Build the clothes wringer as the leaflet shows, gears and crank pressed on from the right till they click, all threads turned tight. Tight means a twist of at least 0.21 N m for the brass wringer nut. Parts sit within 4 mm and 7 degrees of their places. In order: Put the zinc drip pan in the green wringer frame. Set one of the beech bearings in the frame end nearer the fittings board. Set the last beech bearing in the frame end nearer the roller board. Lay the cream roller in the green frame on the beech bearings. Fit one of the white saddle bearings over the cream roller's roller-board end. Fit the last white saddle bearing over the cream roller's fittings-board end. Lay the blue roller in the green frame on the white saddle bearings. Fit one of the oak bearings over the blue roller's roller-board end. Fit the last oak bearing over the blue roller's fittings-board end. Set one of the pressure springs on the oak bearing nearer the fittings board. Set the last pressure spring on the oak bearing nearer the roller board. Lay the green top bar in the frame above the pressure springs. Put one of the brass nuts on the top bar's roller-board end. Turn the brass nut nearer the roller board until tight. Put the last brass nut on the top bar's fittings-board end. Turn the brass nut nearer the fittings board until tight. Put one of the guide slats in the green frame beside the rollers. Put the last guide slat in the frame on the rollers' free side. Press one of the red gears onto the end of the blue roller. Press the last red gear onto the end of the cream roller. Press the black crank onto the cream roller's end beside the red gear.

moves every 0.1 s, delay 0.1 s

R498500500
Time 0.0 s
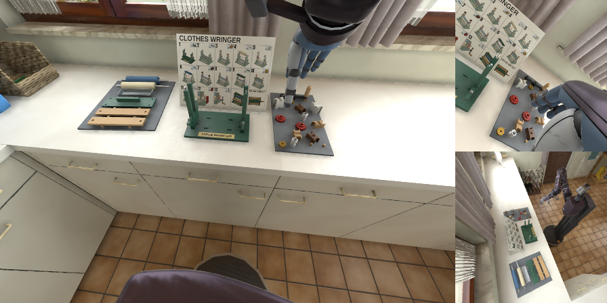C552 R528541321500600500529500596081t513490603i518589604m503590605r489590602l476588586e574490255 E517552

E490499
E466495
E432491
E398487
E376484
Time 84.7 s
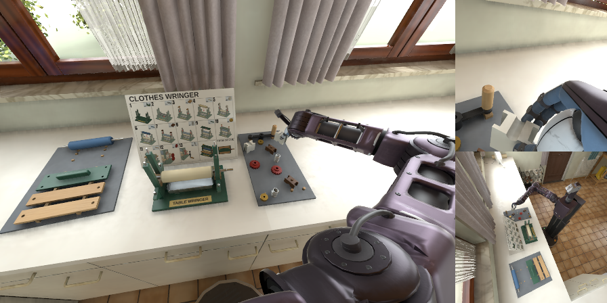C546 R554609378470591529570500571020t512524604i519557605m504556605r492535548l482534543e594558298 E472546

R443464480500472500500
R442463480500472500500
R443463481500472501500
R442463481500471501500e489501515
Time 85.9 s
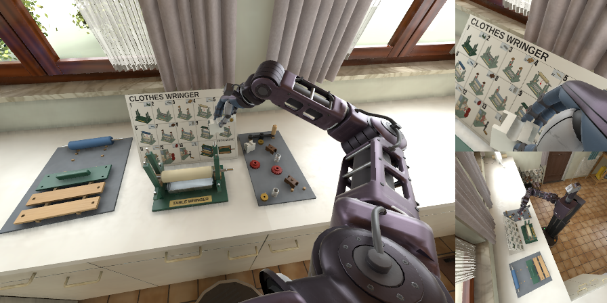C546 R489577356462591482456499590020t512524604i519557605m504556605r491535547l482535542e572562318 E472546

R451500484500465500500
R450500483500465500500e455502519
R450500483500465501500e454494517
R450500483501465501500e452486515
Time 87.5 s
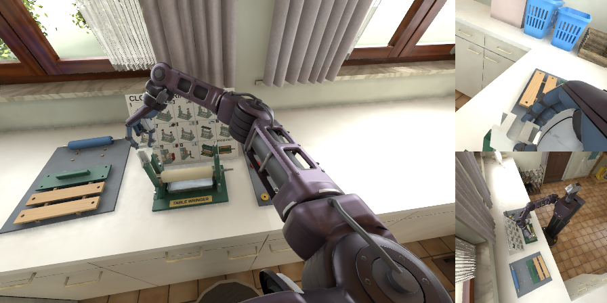C546 R438584338506591459402498481020t512524604i519557605m504556605r491535547l482535542e512556328 E472546

hold
R500500498499501500500
R500499497498503500500e504496502
R500500496498503499500e506495501
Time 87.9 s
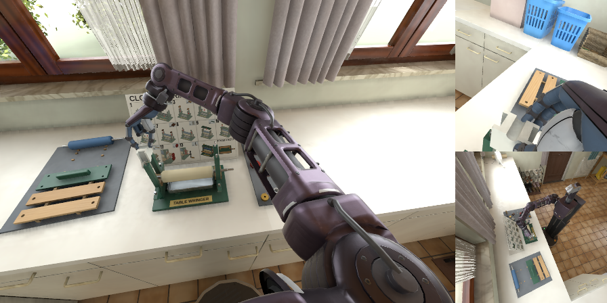C546 R438584338506591458402498482020t512524604i519557605m504556605r491535547l482535542e513556328 E472546

R500502497e503494501
R500504498e502497500
R500505499e502499500
R500506498e503501500
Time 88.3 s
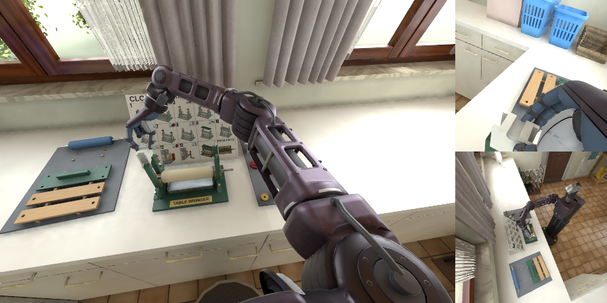C546 R438586338506590457401499484020t512524604i519557605m504556605r491535547l482535542e514555328 E472546

R500506498e502500500
R499504498e500499500
hold
R499500499
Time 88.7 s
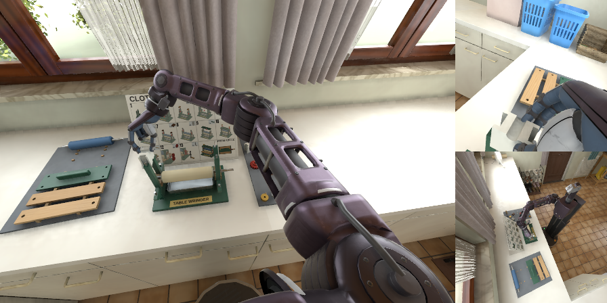C546 R438588337506590457401499484020t512524604i519557605m504556605r491535547l482535542e514555328 E472546

hold
hold
Rt501526489r500501500
hold
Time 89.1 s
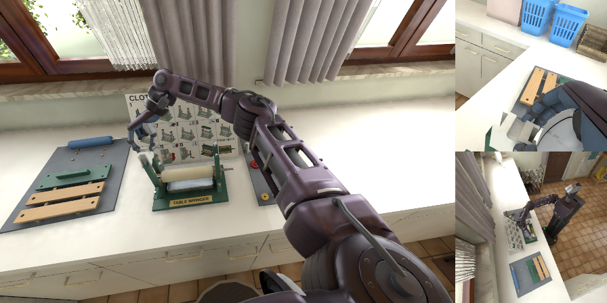C546 R438587338506590457401499484020t512524604i519557605m504556605r491535547l482535542e514554328 E472546

R499500498
hold
hold
hold
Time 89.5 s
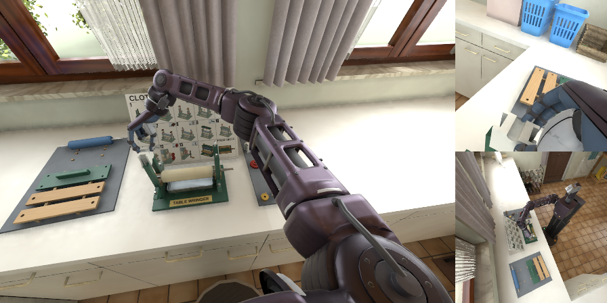C546 R438588338506590457401499484020t511524604i519556605m504556605r491536547l482535542e514554328 E472546

R500509498499500500500t501523491i499487496m501487495
R499519497497500500500t501521493i499489497m501488496
R499528498496500499500t501520493m500489496
R499530499495500499500t501519494i499490497m499490496
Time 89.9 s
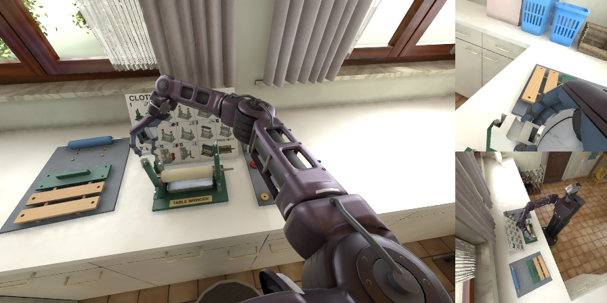C546 R438594337506588454401498485020t511523604i520556605m506556605r491536547l482535542e513558328 E472546

R499532499495500499500t501518494i499491498
R499532498495500499500m500491497
R500529498496500500500i499492498
R500525498t501517495
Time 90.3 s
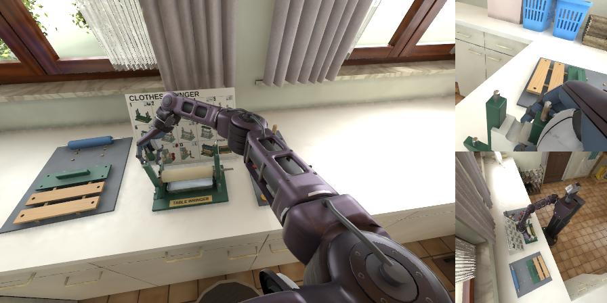C546 R438606337507585448401499485020t511523604i520556605m505556605r491536547l482535542e510566326 E472546

R500516498499500500500
Rm500492497
Rt502517495
hold
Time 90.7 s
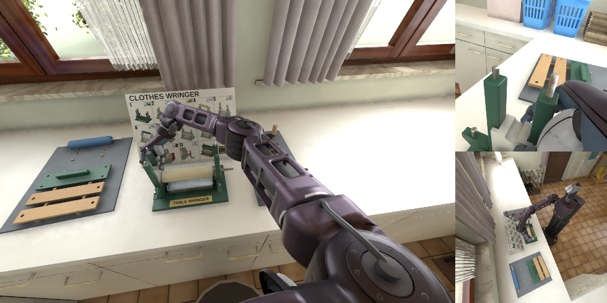C546 R438610337507585447401498485021t512523604i520556605m506556605r491536547l482535542e509568325 E472546

hold
Rt500509498i500496499m500496499
Rt499500500i500500501m500499500
Rt500498500i500502500m500502500
Rt500496500i500504500m500504500
Rt500495500i500505499m500505500r500500501l500500501
Rt501496500r500500503l500499502
Ri500502500r500499503l501498505
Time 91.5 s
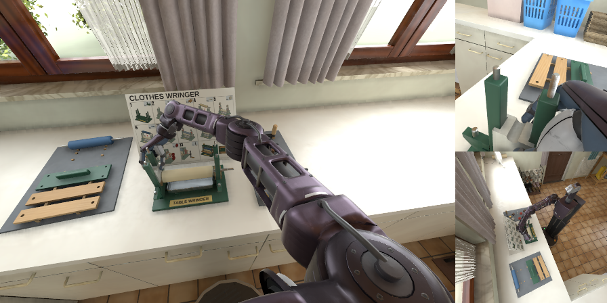C546 R438610337507585447401498485031t512518604i520561605m506561605r491536548l482535543e509568325 E472546

Rr500498505l500499503
R499492499502500500500r500499503l500500502
R499477500504500500500r500500503l500500501e505483505
R499460500510500501500r500500502l501500501e516470508
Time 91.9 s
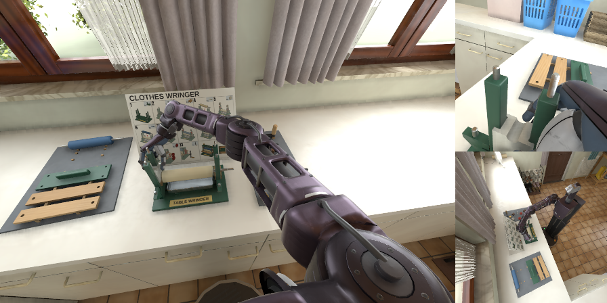C546 R438608337507585448401499485033t512516604i520562605m506562605r491534552l481533547e510566326 E472546

R500447497519500503500l501500501
R501446495524500504500r500500501l500500501
R502452495521500503500r500500501l500500501
R506466499513502502500t500499500i500502500m500502500l500500501
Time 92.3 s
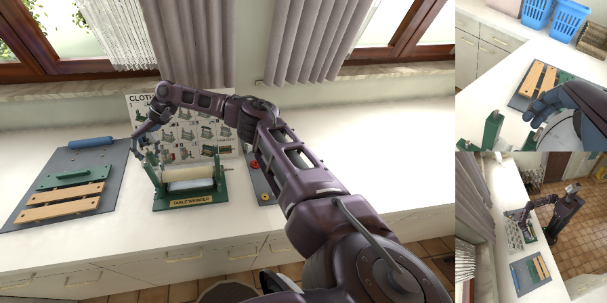C546 R438590338504595470401499485033t512516604i520562605m506562605r491535554l482533548e520552329 E472546

R513481505505506501500l500500501
R526491514500511501500i500501500r500499501l500500501
R540497522498516501500e545498502
R551499527496521502500l501500501e556498499
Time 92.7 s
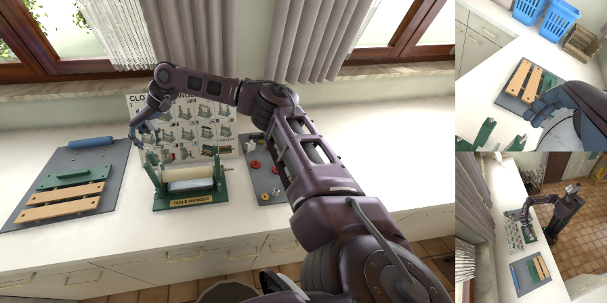C546 R445583341500597477400499495036t512515604i520564605m506564605r492534555l482533549e532549330 E472546

R556499529495523502500
R558499531495524502500
R557499531495524501500
R558501531495524501500
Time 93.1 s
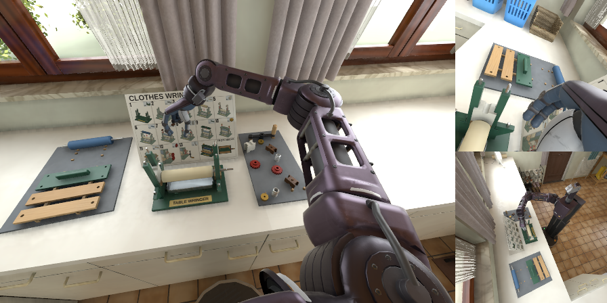C546 R466583353489596473403496526036t512515604i520564605m506564605r492534556l482533550e553549327 E472546

R558500531496524501500e544500484
R559501531496525502500e541500483
R559502531496524502500e536502483
R558509530496523501500e530505484
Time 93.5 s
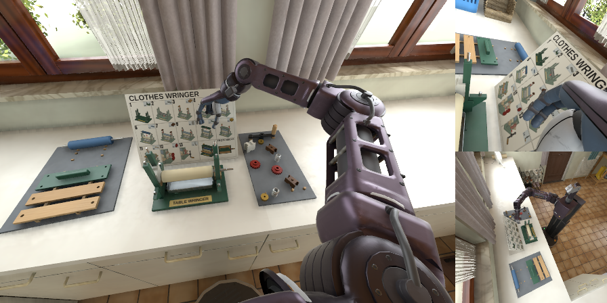C546 R488583366477593473417496556036t512515604i520564605m506564605r492534556l482533550e569550321 E472546

R555517530496521501500e524507486
R551529527497518501500e519510488
R545538524498514501500
R541545521498511500500
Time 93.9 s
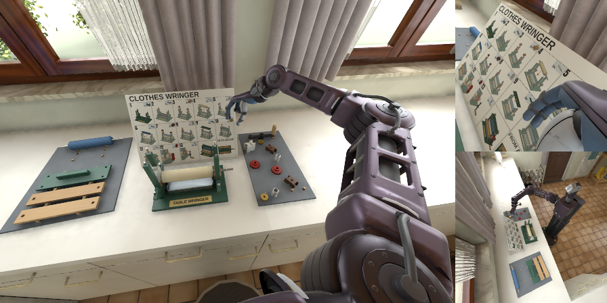C546 R510591377468592475435498576036t512515604i520564605m506564605r492534556l482533550e577554316 E472546

R537549520498509500500
R533548518499507500500
R528544515499506500500
R520537510500505500500
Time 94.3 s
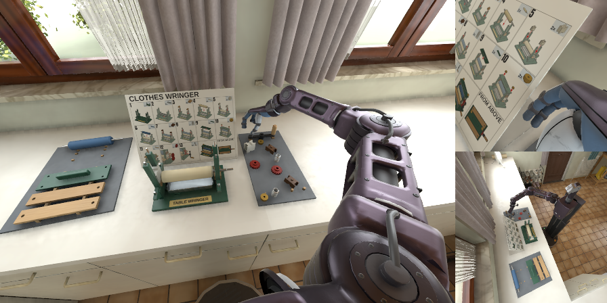C546 R524610385465591476444500583036t512515604i520564605m506564605r492534556l482533550e576561316 E472546

R511532505
R503522501
R500511499
hold
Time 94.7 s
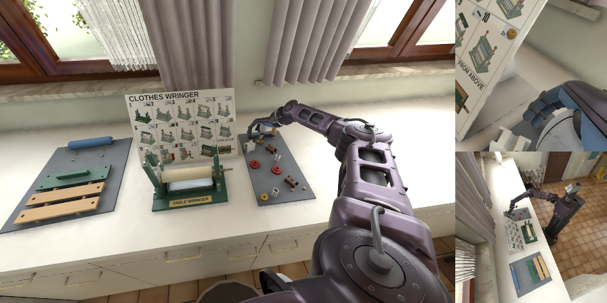C546 R528621388464591477447500585036t512515604i520564605m506564605r492534556l482533550e574566316 E472546

hold
hold
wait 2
R498498499
hold
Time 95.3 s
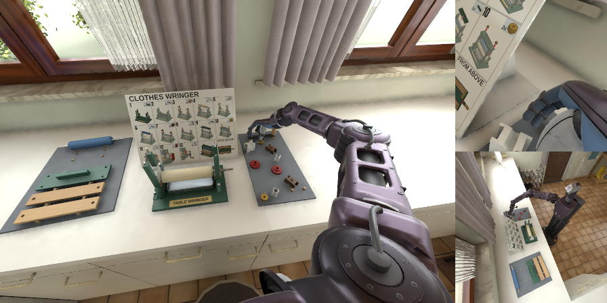C546 R528622388464591478447500585036t512515604i520564605m506564605r492534556l482533550e574566316 E472546

hold
hold
R499508500
R499517501
R498521500
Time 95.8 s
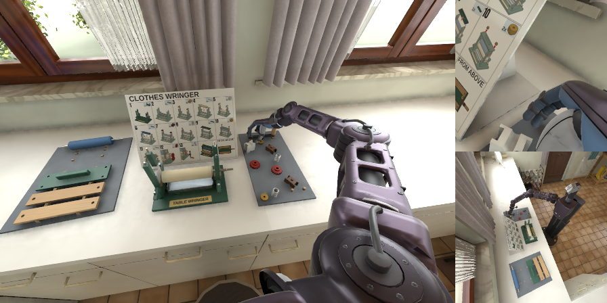C546 R528624388464591477447500585036t512515604i520564605m506564605r492534556l482533550e573568317 E472546

R499517500t500506500i500494500m500494500
R499510499t500512500i500488500m500488500
Rt501504500i500498500m500498500
Rt501513497i499494498m499495498r500500498l500500499
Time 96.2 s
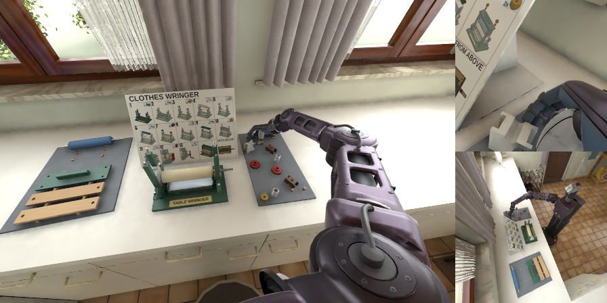C546 R528630388464591477447500585023t512521605i520557606m506557606r492534556l482533550e571570317 E472546

Rt502523492i498490496m499491495l500500498
Rt503527489i498486495m499487494r500500497
Rl501500498
Rt503526490i499485496m500487496r500500498l501500498
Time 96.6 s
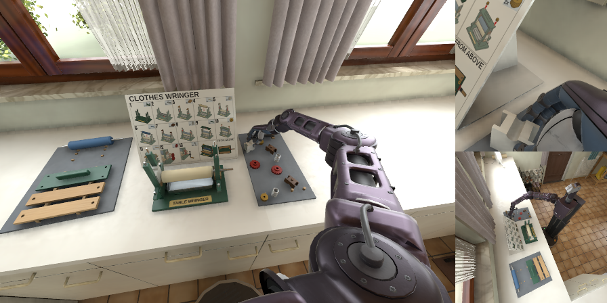C546 R528630388464591477447500585020t512524604i519557605m505557604r492533553l482533548e571570317 E472546

Rr500500498
Rm500487495r500500498l500500498
hold
Rt503526489i498486495r500500498l500500498
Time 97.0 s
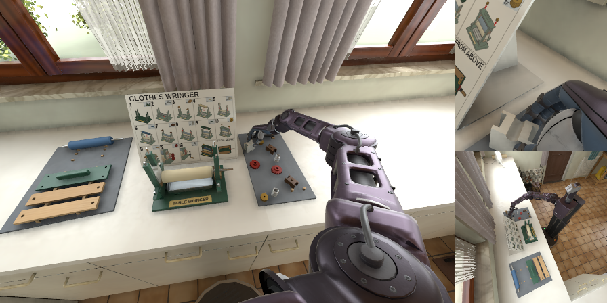C546 R528630388464591478447500585020t512524604i520556605m506557605r492533551l482533546e571570317 E472546

R500491498
R499477498e507486499
R497460496500498500500r500501498l500501499e510478499
R493447493500496500500e512474496
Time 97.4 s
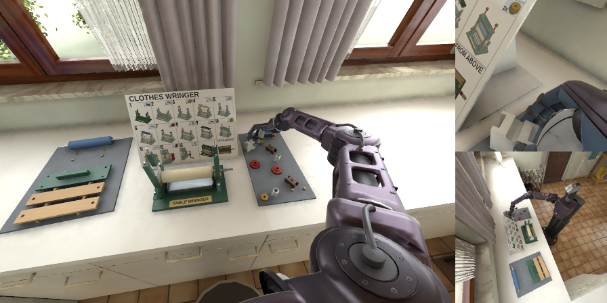C546 R528624388464591478447500585020t512524604i520556605m506557605r492533549l482533544e573566317 E472546

R490439488500493500500e512474496
R487436485500492500500
R485436482499490500500
R483437481499489500500
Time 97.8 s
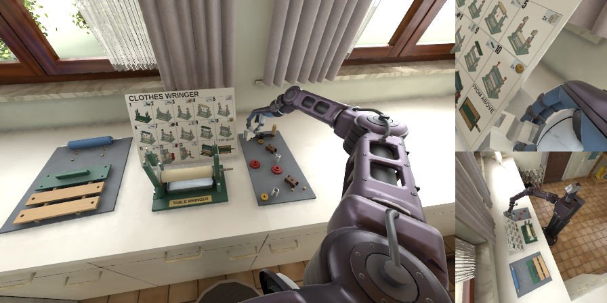C546 R524601384467591475440500580020t512524604i520556605m506557605r492534548l482534544e577556315 E472546

R478442477500484500500
R472449470500478501500
R466463463499473500500
R463478460499469500500e483492511
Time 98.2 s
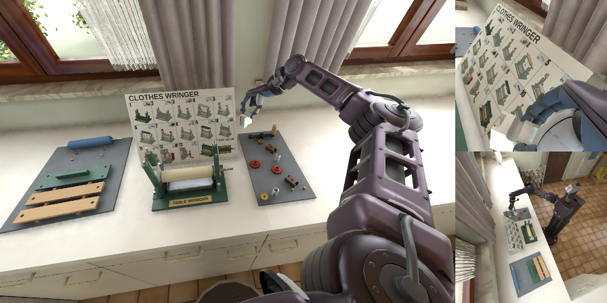C546 R515579374473591467423500564020t512524604i520556605m506557605r492534548l482534544e575550317 E472546

R460490458499467500500e481494511
R459497457499466501500e479491511
R461500458500467501500e477491512
R464500459500468501500e476489511
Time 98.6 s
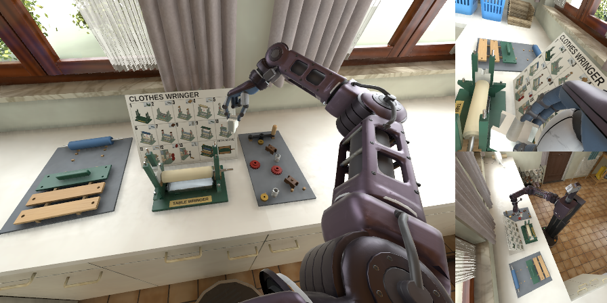C546 R501576358490590458403501525020t512524604i520556605m506557605r492534548l482534544e567547321 E472546

R469502464499473500500e476489510
R476507472499479500500e480495508
R484513482500487500500e488502505
R492520491e495507503
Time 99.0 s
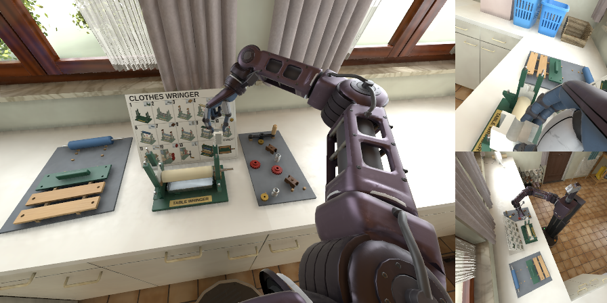C546 R491578346504590457400500491020t512524604i520556605m506557605r492534548l482534544e560545325 E472546

R498519496500498500500
hold
hold
R499499499
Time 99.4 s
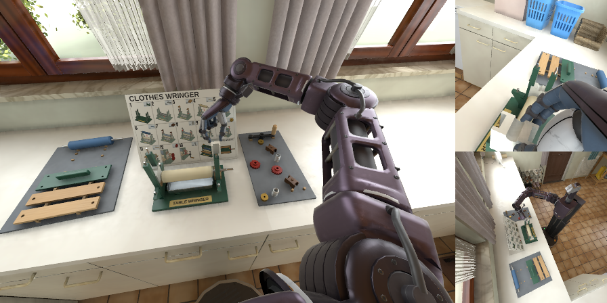C546 R490584345506590457401500488020t512524604i520556605m506557605r492534548l482534544e559547325 E472546

hold
hold
R499500499499501500500
R499502500499502500500
R499504500
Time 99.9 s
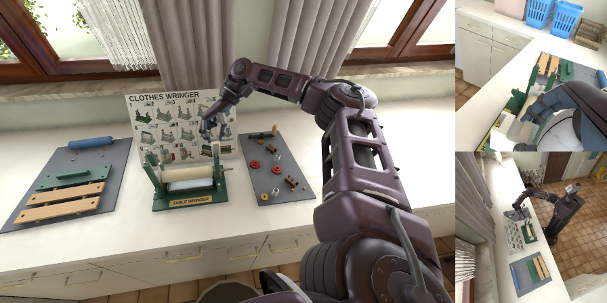C546 R490584345505590456401500488020t512524604i520556605m506557605r492534548l482534544e559547325 E472546

R499505499
R499505498
R499505498
R500505499
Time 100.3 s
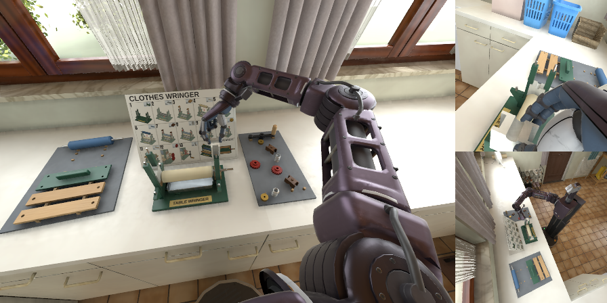C546 R489586345505590456401500489020t512524604i520556605m506557605r492534548l482534544e559548325 E472546

R500505499
hold
hold
hold
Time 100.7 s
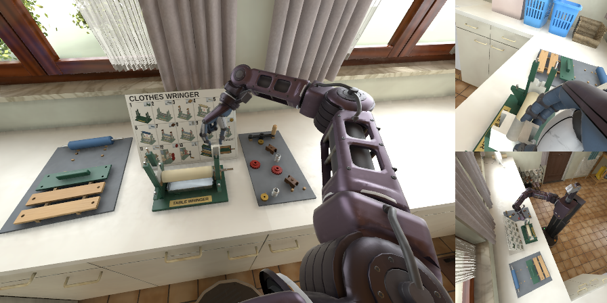C546 R489588345505590456401500489020t512524604i520556605m506557605r492534548l482534544e559549325 E472546

R499509499499500500500t504525490i498487496m498488495r500501499l500501499
R499518499498500500500t504523492i499489497m498489496
R499527499496500499500t503521493i499490497m499490497
R499530499495500499500t503519493m500491497r499501500
